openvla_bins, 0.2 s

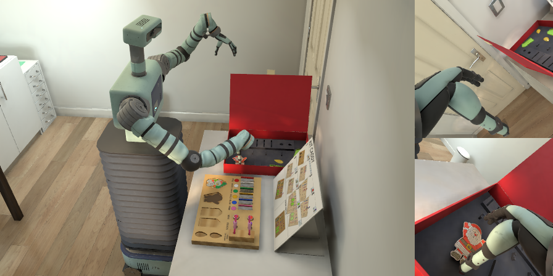R 161 90 1930, 4 80 60, -1 -60 80, 81, tips 13 -10 103, 18 89 104, 3 90 105. L 96 -452 2063, 4 81 59, -99 -5 13, 81, tips 13 11 103, 18 -89 104, 4 -89 105. Base. Camera 1266, -4 -81 -59

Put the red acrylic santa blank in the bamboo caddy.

129 141 137 128 128 128 255 128 128 128 128 128 128 128 128 128 128 128 128 128 128 128 255 128 128 128 128 128 128 128 128 128 128 128 128
